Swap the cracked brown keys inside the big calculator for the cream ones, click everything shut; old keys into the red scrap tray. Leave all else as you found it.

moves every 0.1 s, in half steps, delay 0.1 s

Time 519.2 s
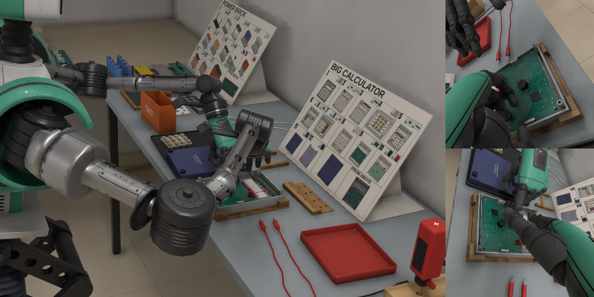C526 R521673566500600500507500600026t576576593i521629612m504607625r484616616l462611595e492633464 L509689609499600501448499586017t517475606i517431608m506456574r490460566l478461560e419649651

Rt448446514r505464454l508457460
Rt468469499r501493478l507489472
Rt488487497m500499494r500499493
Rt492494498r500501495l502500495
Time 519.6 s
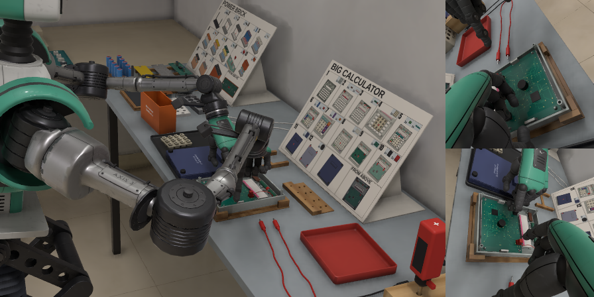C526 R521673566500600500507500600066t523494625i516606623m506544579r490540571l478539565e492633464 L509689609499600501448498586017t517475606i517431608m506456574r490460566l478461560e419649651

R501504506500496500500t494507501i499489502l501501496 L500502500t500495500i500504500
R503514520500486500500t497515501i500484501 L500510500t500490500i501510500
R505526536500474500500t499515499i499484496 L500514500t500496499i500504499r500500499
R509534547498466500500t500511494i500488489 Lt500503500i500501500r500499500
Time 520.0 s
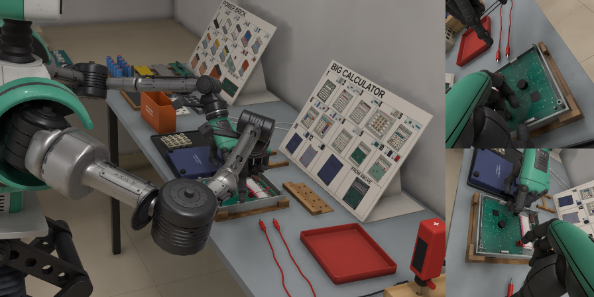C526 R521675568500600500502500600058t515496625i515595625m506544575r490541566l479539560e492634466 L509689609499600501448499586010t517471607i518435608m506456574r490460566l478461560e419650651

R509538551498464500500t500510488i501488484 Lt500501500i500503500r500499500
R506540546500468500500t501510485i502489488 Lr500500501
R505538536500476498500t501510488i501490494 Lt500496500
R503536520500484498500t501512493i501491498 Lt500495500
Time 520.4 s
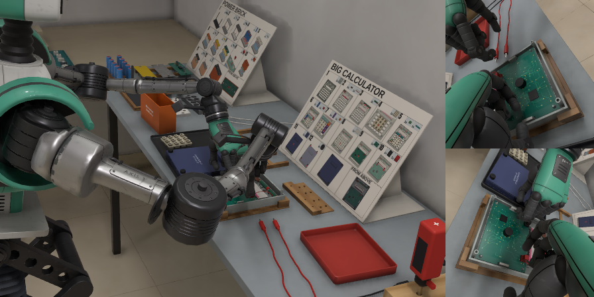C526 R523682578499600499478501597033t516512613i516577609m506544575r490541566l479539560e496638480 L509691609499600501448498586007t517470607i518439608m506456574r490459566l478461560e419650651

R501534508t501510497i501489499 Lt501495498i501505498r500500499l501500499
R500528502500498500500t501511499i501488500 Lt500501500i500501500l501500500
R500518500i501495500 Lt500500499i500501500
Ri501495500 Lt501494497i501505497m500500498r500500498l500500499
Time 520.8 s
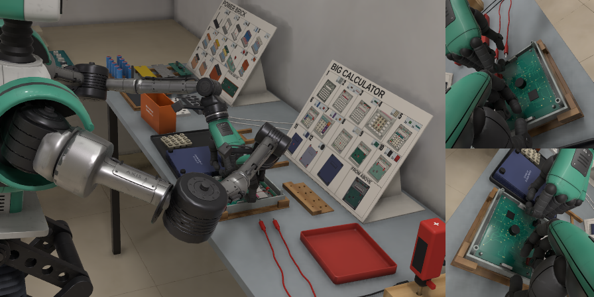C526 R524690581500600498470502595013t517526606i518564608m506543575r490541566l479539560e496642485 L509691609499600501448498586001t518466606i519443607m506456574r490460566l479461559e419650651

Rt500505500 Lt500498501i500499501m500500501r500500501l500500501
Rt500501500i500498499 Lm500500501r500500501l500500501
R500500500t500504497i501491496m500500498r500500498l500500498 Li499496502l500500501
Rt500501500i500499500m501500500r500499500l500499500
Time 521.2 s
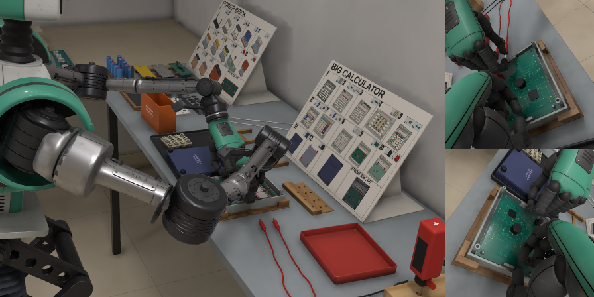C526 R524691581500600498470502595005t517532606i518560608m506543575r490541566l479539560e496642485 L509691609499600501448499586000t518464606i519442608m506457574r490460566l479461560e419650651

Rt500502499i500498499l500499500
Rt501509497i501494497m500500498r500500498l500500499
Rt500500501i499501501m499500500r500501500l500501500
Rt500499502i499504502
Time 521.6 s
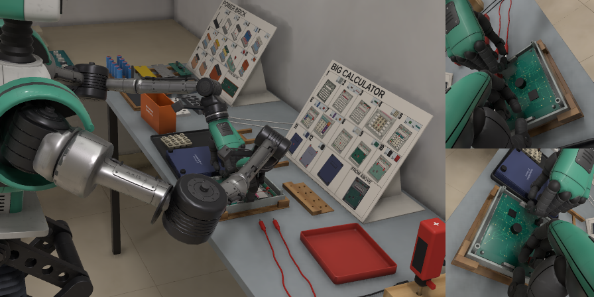C526 R524691581500600498470502596000t517536605i519555605m507543574r490540565l478539559e496642485 L509691609499600501448499586001t518465607i518441608m506456574r490460566l479461560e419650651

hold
Rr500500501
hold
R496504499500498500500 L500506500
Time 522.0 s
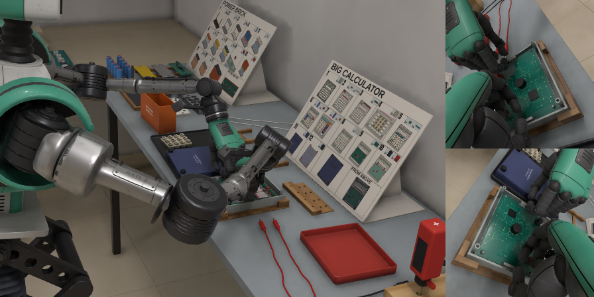C526 R524691581500600498470502596001t517535606i518559607m506543574r490540566l478539559e496642485 L509691609499600501448499586001t518465607i518441608m506456574r490460566l479461560e419650651

R489512495e499498494 L500514500
R491516495500498500500 L500518498
R498512498 L502512498
R498512500 L500510500
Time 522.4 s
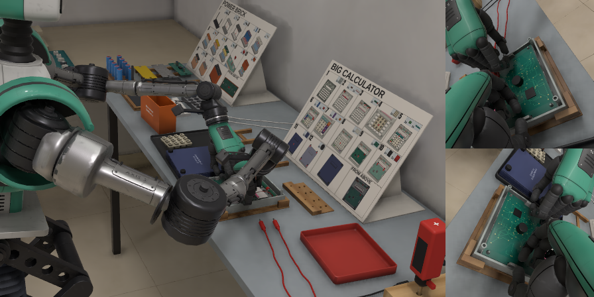C526 R522693580500600498469502595001t517535606i518559607m506543574r490540566l478539559e495642484 L509693609499600501448498586001t518465607i518441608m506456574r490460566l479461560e418651651

R500510500 L500510500
hold
Rt500499501 Lt500501500
hold
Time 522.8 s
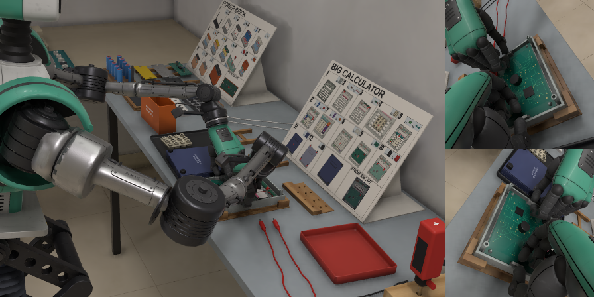C526 R522694580500600498469502595001t517536605i518559607m506543574r490540566l478539559e495643485 L509695609500600501448499586001t517465606i518441608m506456574r490460566l479461560e418651650

Rt500499502
Rt500500502i500499501 Lt500500501i500502500
Rt500503501i500496500 Lt500496501i501505500
Ri500495500 L500504500
R500506500t500503501i501495500 Li501505500
Ri500495500 L500504500t500502500i500501499
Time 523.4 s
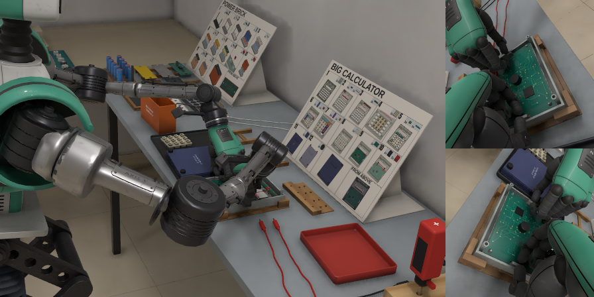C526 R522694580500600498469502595000t517538605i519556608m506543574r490540566l478539559e495643485 L509695609500600501448499586000t517462606i519445608m506457574r490460566l479461560e418651650

Ri500496499 Lt500499499i500503498m500500499r500500499l500500499
Rt500498500i500498498 Li500502498m500500497r500500497l500500498
Rt501500499i501496497m500501499r500500498l501500499 Lt500498500i500503499l500500497
Rt501502499i501495497m500501498r500500497l501500498 Lt501497499m500500497r500500497
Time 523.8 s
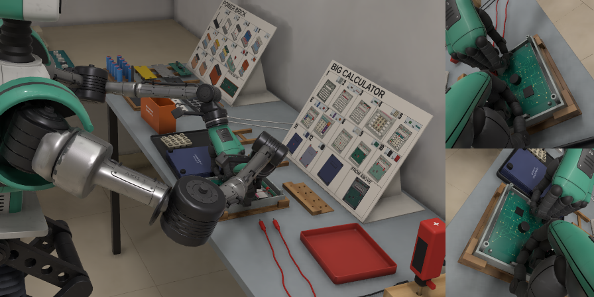C526 R522694580500600498469502595000t517538605i519554608m506543574r490540566l478539559e495643485 L509695609500600501448499586000t517462605i519447607m506456573r490460565l479461559e418652650

Rm500500497 Lt501496499i501504498m500500497l500499498
Rt501503500i501495498m500500497r500500497l500500498 Li501505498r500499498l500499498
Rt501504499l500500498 Lt501495498i501505497m500500498r500499498
Rt501505499i501494497m500500498r500501498 Lt501494498i501506497m500500498l501500498
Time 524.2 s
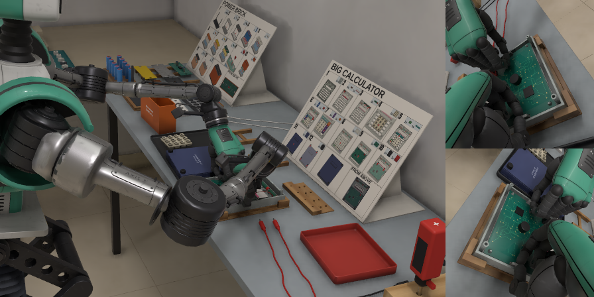C526 R522694580500600498469502595000t517538605i519553608m506543571r490540563l479540557e495643485 L509695609500600501448499586000t518462605i519447607m506456569r490459562l478460556e418651650

Rm500500498r500501498l500501498
Rt501506498i501493496m500500498 Lt501492497i501507496m500500498r499499498
Lt501492496i501508495
Rt501508497i502492495m500501498r499501498l500500499 Lt501491496i502509495m500499498r500499498l500499499
hold
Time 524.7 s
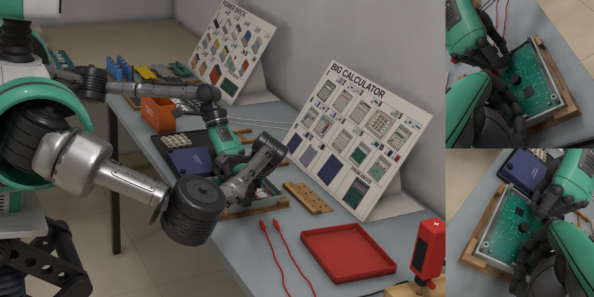C526 R522694580500600499469502595000t517538605i519553608m506544568r490541560l479541554e495643485 L509695609500600501448499586000t517462605i519447608m507456566r490458559l479460554e418651650

Rt501509496i501490494m500500498l500500498 Lt501490495i502510494r500500498l500499499
hold
Rt501510495i499489493m500500498r500501498l500501499 Lt502488494i502511493m500500498r500499498l500500499
R500502498 L500500500
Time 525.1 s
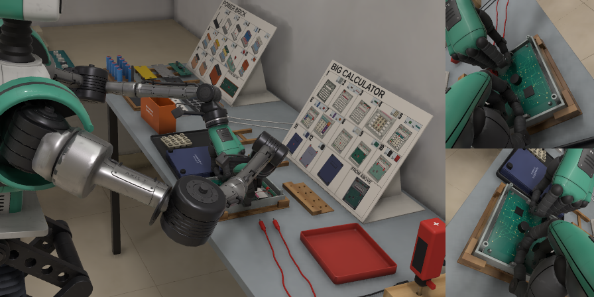C526 R522694580500600499469501595000t518538605i522552608m506544565r490542558l478541553e495643485 L509695609500600501448499586000t518462605i520447608m507455565r490458558l478459553e418651650

R502498498t502511494i500488492l500501499 L500496500
R504496499 L500494500
Rm500501499r500500499 L500494500i502512492m500500499l500499499
R502496500
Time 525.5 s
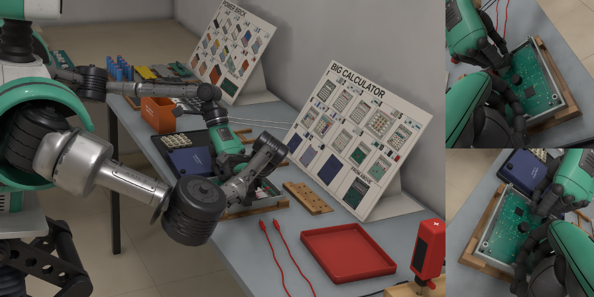C526 R522694580500600498469502595000t516538605i520553609m506544564r490543557l478542552e495643485 L509694609499600501449499586000t518462606i519447608m507455563r490457557l478459552e419651650

hold
hold
R502496498 L500498500
R500496498 L500496500
R500494498 L500494500
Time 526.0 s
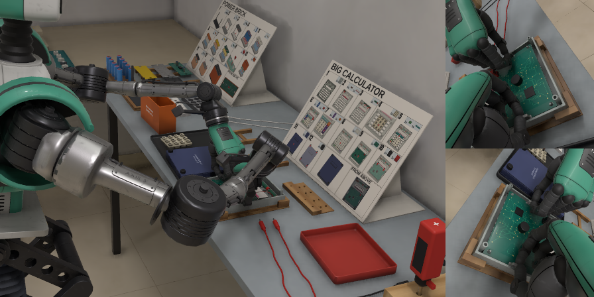C526 R522694580500600498469502595000t516538605i520553609m506545563r490543556l478542551e495642485 L509694609499600501448499586000t517462606i519447608m507455563r490457556l478458551e419651650

R500492500 L500492502
R500490500 L498492502
R500490500 L500492502
R502490498 L500490500
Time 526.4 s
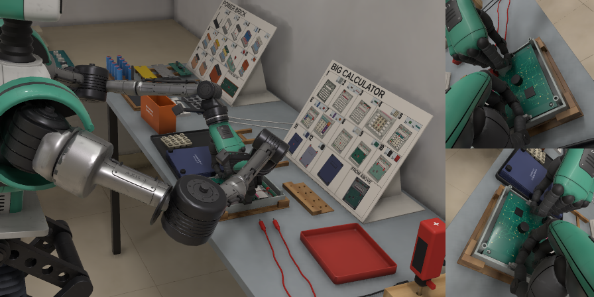C526 R522692580500600498469502595000t516538605i520553609m506545563r490543556l478542551e495642484 L509692609499600501449499586000t517462606i519447608m507455563r490457556l478458551e419651651

R502490498 L500490500
hold
L498498502
hold
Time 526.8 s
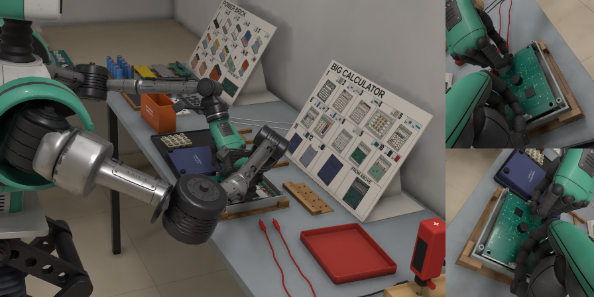C526 R523691580500600498469502595000t516538605i520553609m506545563r490543556l478542551e496641484 L509691609500600501449499586000t517462606i519447608m507455563r490457556l478458551e419650651

hold
R502498500500500498500 L502498502502500498500
R508496503501500496500 L507496505501500496500
R519494509505500491500t504511494l501500499 L518494510503500494500
R532494514505500489500 L530494516505500489500
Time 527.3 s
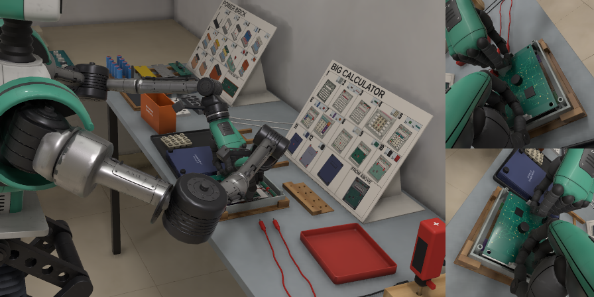C526 R523690580502600499469502595000t516538605i520553609m506545563r490543556l478542551e496641484 L510690610501600502449499586000t517462606i519447608m507455563r490457556l478458551e419650651

R543496518506500487500 L543496520506500487500
R550498523506500487500 L550498523506498487500
R549498521504500487500 L548498524507498489500
R541498519505500489500 L541500520505500489500
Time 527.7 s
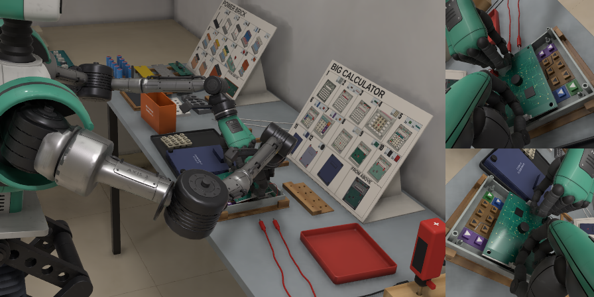C526 R532689584510599503469500595000t517538605i520553609m506545563r490543556l478542551e496641489 L519689614509599506448500586000t517462606i519447608m507455563r490457556l478458551e423649648

R530500514 L530500514
R519502507501500496500 L517500508501500496500
L509500505
hold
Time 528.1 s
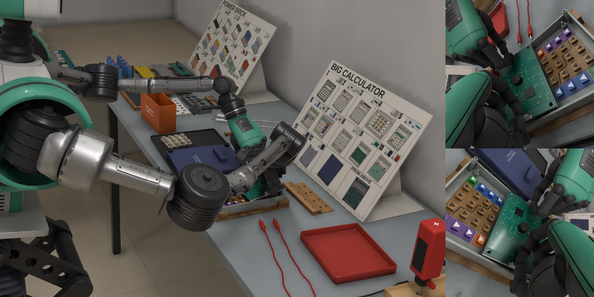C526 R539689588514599505468500595000t517538605i520553609m506545563r490543556l478542551e497641494 L526689617514599508449500586000t517462606i519447608m507455563r490457556l478458551e427648646

hold
R502500500
hold
hold
R502500500502500498500 L502498500502500498500
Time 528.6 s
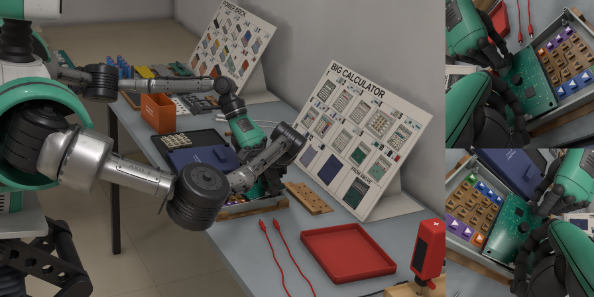C526 R539689588515599505469500595000t517538605i520553609m506545563r490543556l478542551e497641494 L526690617514599508449501586000t517462606i519447608m507455563r490457556l478458551e427648646

L502500500
R502502500502500498500 L502502500502498498500
R500502500502500498500
R500502500 L500502500500500498500
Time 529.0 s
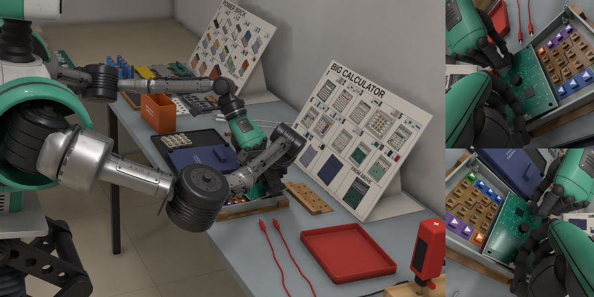C526 R540690588517598506469499595000t517538605i520553609m506545563r490543556l478542551e497641494 L526690617516598509448500585000t517462606i519447608m507455563r490457556l478458551e426648646

R500500500500500498500
hold
hold
hold
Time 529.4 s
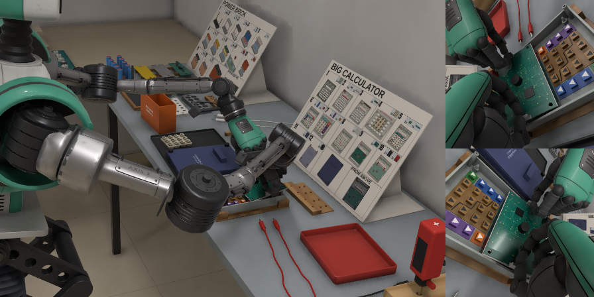C526 R540690588518598506468500595000t517538605i520553609m506545563r490543556l478542551e496642493 L526690617516598509448501586000t517462606i519447608m507455563r490457556l478458551e426649646

Rt505512494i502488491
hold
Rt503506497i501493496 Lt501494497i501507496
Rt499500500i501500500 Lt499500500i500501500
Rt500499500i501501500 Lt500501500i500499500
Rt500498500i500502500 Lt500502500i500498500
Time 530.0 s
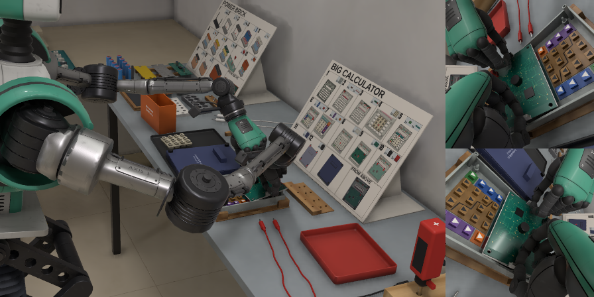C526 R540690588518598506468500595000t517538606i520553609m506545563r490543556l478542551e497642493 L526690617516598509448501586000t517462606i519447609m507455563r490457556l478458551e426649646

Rt500497500i500503500 Lt500503500i500497500
Rt500496500i500503500 Lt500504500i500497500
Rt500495501i499507500m500499504r500499502l500499503 Lt500504500i499493499m500501505r500501502l501502502
Rt500498501m500500506r500498506 Lt500502500i499495499m500502507r500502506l500501503
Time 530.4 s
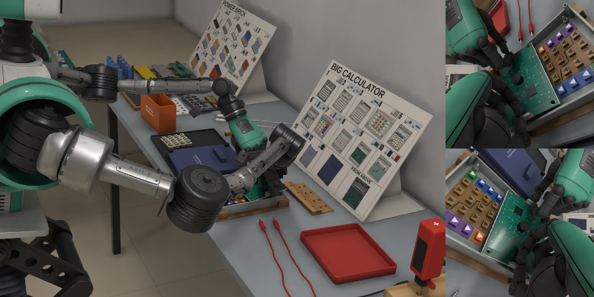C526 R540690588518598506469500595000t517535605i520556609m506545563r490543556l478542551e497642493 L527690617516598509448501586000t517465606i519444609m507455563r490457556l478458551e426649646

R500500500i498504499m500500506r500499505l501498506 Lm500502507r500501505l500501504
Ri499501499m500500506l500499503 Lm500500506l500501503
R500492498m500499504r500500502 L498492502m500500502r500500502l501502504
R501480494m500500502r500500502l500500502e505486493 L497480506m500500502
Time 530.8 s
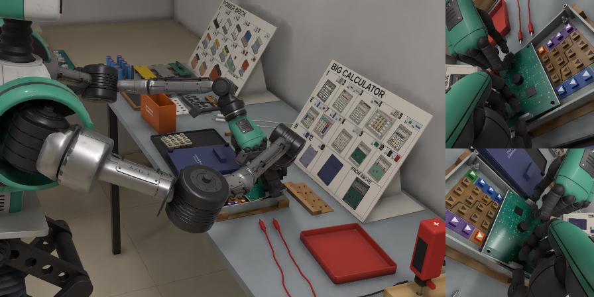C526 R540690588518598506469500595005t517533606i518561608m506545570r490541562l478540556e496642493 L527690617516598509448501586003t517467606i518439608m507458571r490458562l478460555e426649646

R506468487m500500502r500500502 L494466513m500500502r500500502l501501503
R511462478r500500502 L489460522r500500502
R513462474r500500502l501500502 L487462526e491480519
R513468474m500499501 L488470528m499499501r500501501
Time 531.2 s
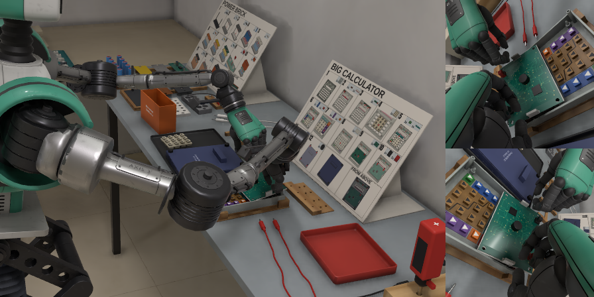C526 R541684585518598506469500595005t517533606i518561608m506544573r490541564l478540558e497639491 L525684620517598509448501586003t517467606i518439608m507457573r490459564l479461559e425647648

R509478479r500499501 L491478519r500501501
Rr500499501
hold
L500500500
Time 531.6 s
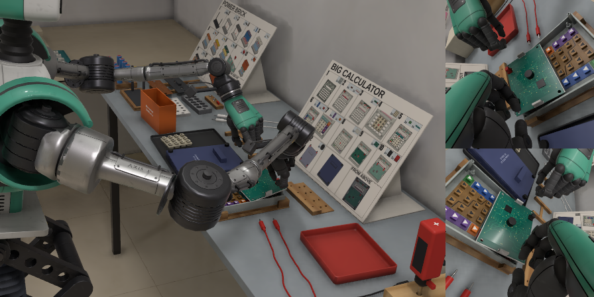C526 R543680581518598506468500595004t517533606i518561608m506543574r490540566l479539559e498637488 L523679624517598509448501586004t517467606i518439608m506457574r490460565l479461559e423644651

R500498500
hold
hold
R500498500
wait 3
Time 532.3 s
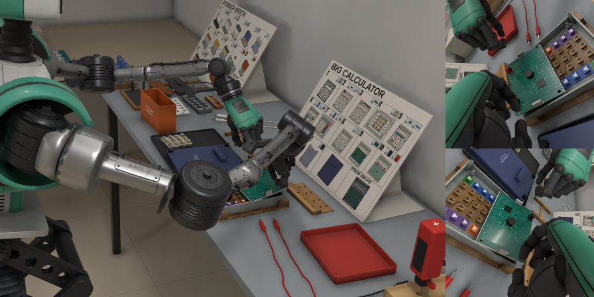C526 R543679581518598506468500595004t517533606i518561608m506543574r490540566l479539559e498637488 L523680624516598509448501586004t517467606i518439608m506457574r490460565l479461559e423644651

Lt501501501i500499502
Lt501507508i498490511
Lt501522517i497474517
Lt500536516i497464513
Lt500534508i500471504
Lt498522500i501483498
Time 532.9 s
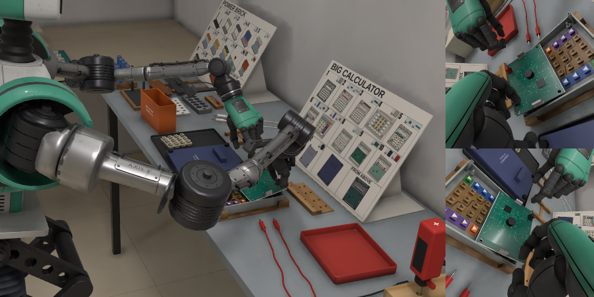C526 R543679581518598506468500595004t517533606i518561608m506543574r490540566l479539559e498637488 L523680624516598509448501586040t518489623i515412626m506457574r490460565l479461559e423644651

Lt497511498
hold
hold
hold
Rt501496505i498505507
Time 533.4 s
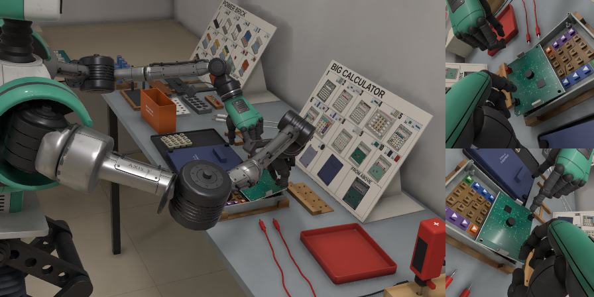C526 R543679581518598506468500595004t517533606i518561608m506543574r490540566l479539559e498637488 L523680624516598509448501586072t515512623i515395624m506457574r490460565l479461559e423644651

Rt501483515i497519516
Rt500469518i497535516
Rt500465511i499535507
Rt498472502i500520500
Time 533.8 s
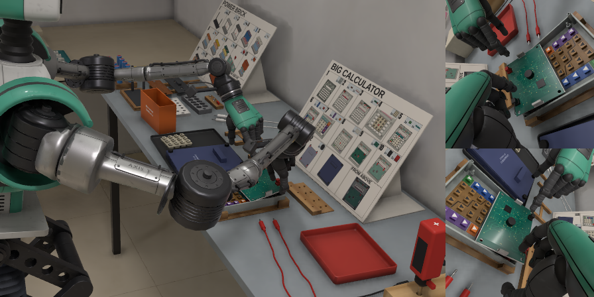C526 R543679581518598506468500595043t518509624i515591626m506543574r490540566l479539559e498637488 L523680624516598509448501586072t515512623i515395624m506457574r490460565l479461559e423644651

Rt498485498i501509498
hold
Rt499498499
hold
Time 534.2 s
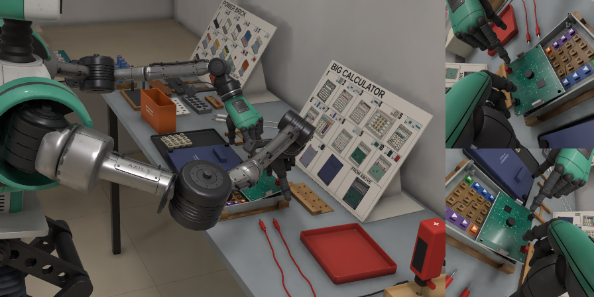C526 R543679581518598506468500595071t516489623i516605624m506543574r490540566l479539559e498637488 L523680624516598509448501586072t515512623i515395624m506457574r490460565l479461559e423644651

R498498500t500502501i500498501 L496498503t500492502i499508502
R488498504t500508501i500492501 L479498521500500502500t500486502i499513502
R479498507t500513501i500489501 L458498544499502504500t500484501i500515501
R469498510t500514500i500489500 L440498563497502506500t500488500i500511500
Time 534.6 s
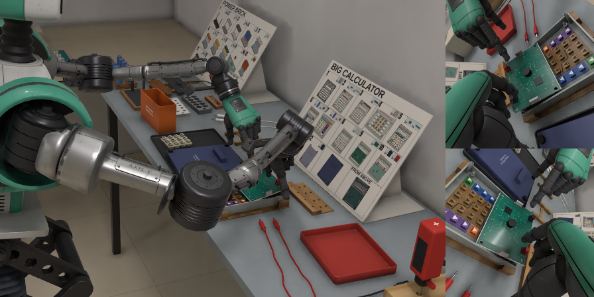C526 R542679581518598506468500595062t515494624i516598626m506543574r490540566l479539559e498637488 L520679627515598509448500586056t515502625i515405626m506457574r490460565l479461559e422644652

R465498513t499512500 L429498572495502507500t500490500i500509500
R461498513500500502500t499513500i499492499 L426498577495504509500t500498500i500501500
R460498514499498504500t500508500i499488500 L424498579495504509500t501491500i501509500m501500498r500500499l500499499
R458498516497496506500t500506500i499488500 L424498579495504509500t500497500i500503500m501500500r500500501l500499500e443484528
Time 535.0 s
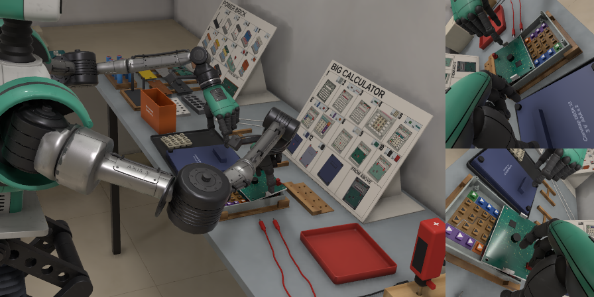C526 R534679584517598506469500595040t515510624i515587625m506543574r490540566l479539559e497637486 L505679642511599505450501587041t515492625i515414626m506457574r490460565l479461559e410644659

R452496519495494511500t500504500i500495500 L424498579495504511500t500497500i500503500l500500501
R448494519496492513500i500497500 L424498579495504511500t500496499i500505499r499500500l500500501
R448496519496492513500t500503500 L424500577497502508500t500487498i501514498m500500497r500500497l500500498
R448498521496492513500t501501500i501497500e504496518 L431504572497502508500t499500500i500501500m499500500r499500500l501500500
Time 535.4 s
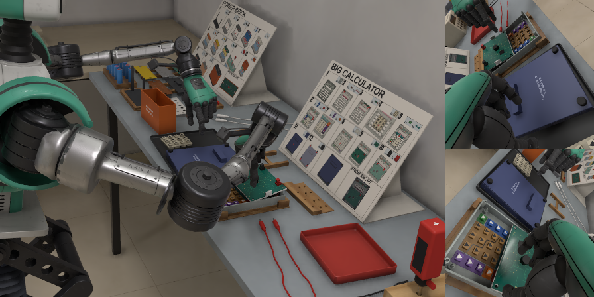C526 R524678588510599503464500593030t515515624i515578625m506543574r490540566l479539559e497638488 L489679659505600502453501588031t515485624i515422625m507457574r490460566l479461560e399641664

R450500521496492513500t501508499i501490499m500500498r500500498l500500499 L440512563497502508500t500504501i500494501r500500501l500500501
R458506516495492511500t500502500i500498500m500501500r500500499l500499500 L458526544497502506500t500507501i499492501m500500502
R465514513497494508500i500502500r500500501 L473538526
R479528507t500497501m500500501r500500501l500500501 L487542510
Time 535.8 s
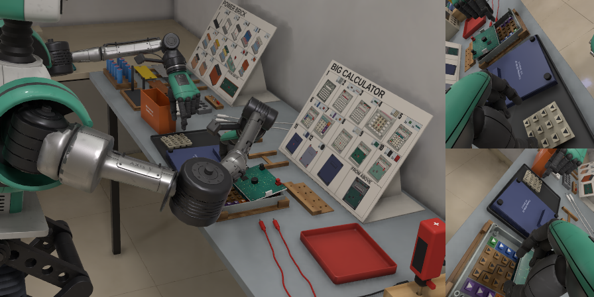C526 R513679592501600500459500591024t515519624i515573625m506544574r490540565l479539559e498638492 L478683670501600500454501589033t515487625i515420626m506457574r490460566l479461560e392640666

R490538503 L496534503
R496538501t500499500 L502520498
R498530498
R500514500500500500500 L500500500
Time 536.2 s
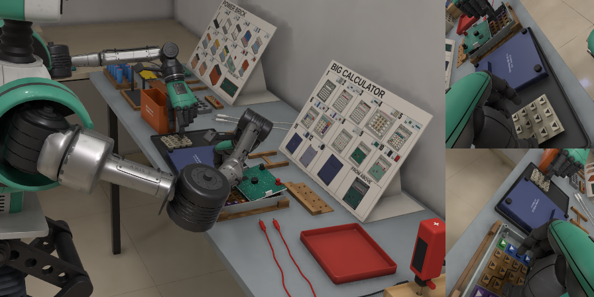C526 R511687592500600500458500591028t515517625i515576625m506543574r490540566l478539560e497641493 L477689671500600500454500589034t515487625i515420626m506457574r490460566l478461560e391642665

R500504500
hold
hold
R500510500 L498510498
R500518502500498500500 L497520496500502500500
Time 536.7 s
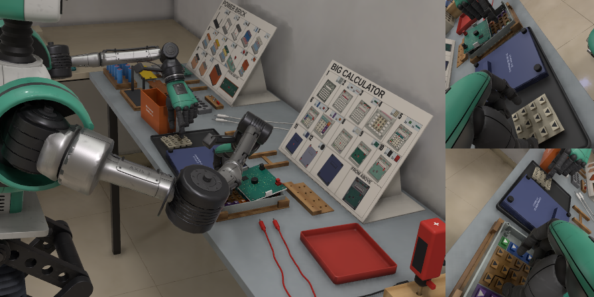C526 R511688593500600500458500591028t515517624i515576625m506543574r490540566l478539560e497642493 L477689671500600500454500589034t515487625i515420626m506457574r490460566l478461560e391642665

R500520502 L498522498
R500514500 L498518500
R500510498 L500512500e500496500
R500506498 L500508500
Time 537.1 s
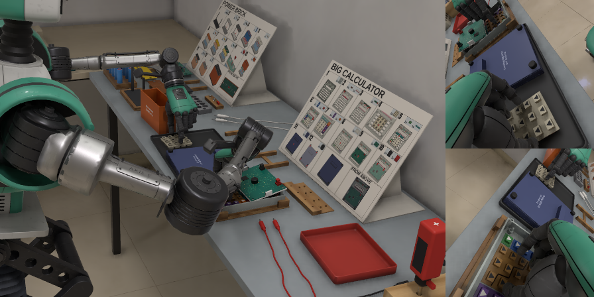C526 R511692593500600500457500590028t515517624i515576625m506543574r490540566l478539560e496644494 L476693671500600500455500589034t515487625i515420626m506457574r490460566l478461560e391643665

R500504500
hold
hold
hold
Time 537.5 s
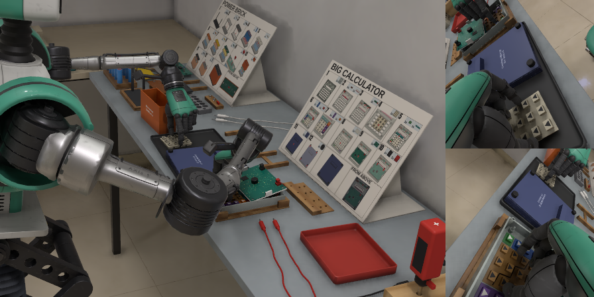C526 R511693593500600500457500590028t515517624i515576625m506543574r490540566l478539560e496644494 L476694671500600500454500589034t515487625i515420626m506457574r490460566l478461560e391643665

Ri499501500 L500500500
hold
L500502500
hold
L500502500
Ri500500501
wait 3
Rt500505500i501498499 Lt500494500i501505500
L500502500i500505500
Lt500499500i500502500
Rt500505500i499500500 Lt500495499i500504499m500500499l500500499
R500502500 Lt500490499i501509499m500500497r500500497l501500497
Rt500504500 Lt501487498i502512498
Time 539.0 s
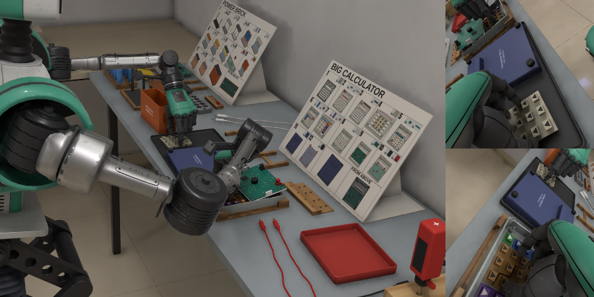C526 R512692593500600500457500590025t515520624i515576625m506543574r490540566l478539560e496644494 L476695671501600500454500589033t515487625i515421626m506457574r490460566l478461560e391643665

Rt500505500 Lm500500497r500500497l501499497
Lt501487499i501512499m500500497r500500497l501500497
Rt500505500 Lm500500497l500500498
Rt500504499i501496500 Lm500500497r500500497l500500498
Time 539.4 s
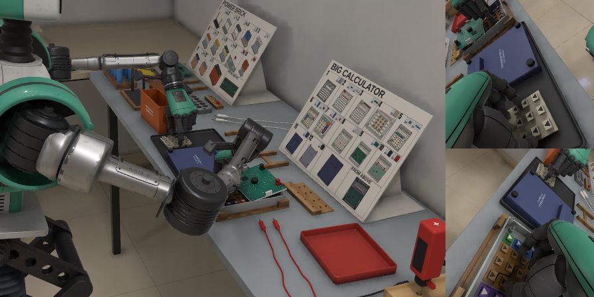C526 R512692593500600500457500590023t515522625i515576625m506543574r490540566l478539560e496643494 L476695671501600500454500589031t515485624i515422625m506456570r490460562l479460556e391643665

Rt500508498i501491499m500500497r500500498l501500498
Rt501512497i502488498r500500497 Lm500500497r500499497l500499498
Rm500500497r500500497l501500497
Rm500500497r500500497 Lt501488498m500500497r500499498l500499498
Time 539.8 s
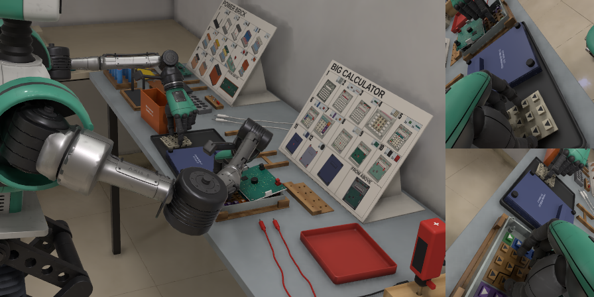C526 R512692593500600500457500590021t515523624i515574625m506543572r490540564l479539558e496644494 L476695671501600500455500589030t515485625i515422626m506456567r490460559l479460554e391643665

R498502500m500500497r500500497l501500497
Rm500500497r500500497
Lm500499499r500499499l500499499
Rm500500497r500501497l500500498
